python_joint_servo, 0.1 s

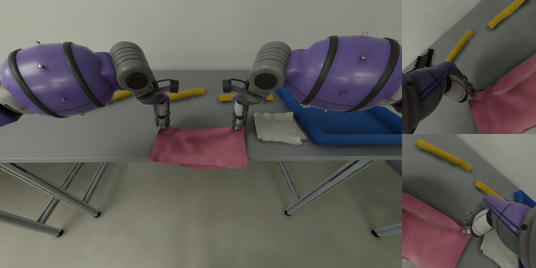R joints 126 43 -95 107 68 -76 67, 546 -119 915, -18 0 -98, 98 2 -18, 0, tips 14 35 126, 22 48 125, 4 48 126, -13 47 122. L joints 119 43 -86 107 65 -81 64, 547 121 915, -18 1 -98, -98 3 18, 0, tips 14 -38 125, 22 -49 125, 4 -48 125, -12 -47 121. Torso joints 358. Base. Head 0 46. Camera 187 0 1238, 70 0 -72, 0 -100 0
right.servo_j([2.195, 0.743, -1.652, 1.866, 1.194, -1.325, 1.168])
right.gripper.move(0.000)
right.move_thumb(0.014, 0.035, 0.126)
right.move_index(0.022, 0.048, 0.125)
right.move_middle(0.004, 0.048, 0.126)
right.move_ring(-0.013, 0.047, 0.122)
left.servo_j([2.072, 0.744, -1.494, 1.862, 1.135, -1.410, 1.110])
left.gripper.move(0.000)
left.move_thumb(0.014, -0.038, 0.125)
left.move_index(0.022, -0.049, 0.125)
left.move_middle(0.004, -0.048, 0.125)
left.move_ring(-0.012, -0.047, 0.121)
torso.move(0.358)
base.move(0.000, 0.000, 0.000)
head.move(0.000, 0.800)

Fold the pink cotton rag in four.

right.servo_j([2.174, 0.710, -1.651, 1.780, 1.206, -1.303, 1.117])
right.gripper.move(0.001)
right.move_thumb(0.016, 0.049, 0.122)
right.move_index(0.021, 0.043, 0.123)
right.move_middle(0.004, 0.044, 0.124)
right.move_ring(-0.013, 0.048, 0.122)
left.servo_j([2.057, 0.710, -1.496, 1.779, 1.141, -1.390, 1.066])
left.move_thumb(0.016, -0.052, 0.121)
left.move_index(0.020, -0.040, 0.122)
left.move_middle(0.005, -0.046, 0.124)
head.move(0.000, 0.798)
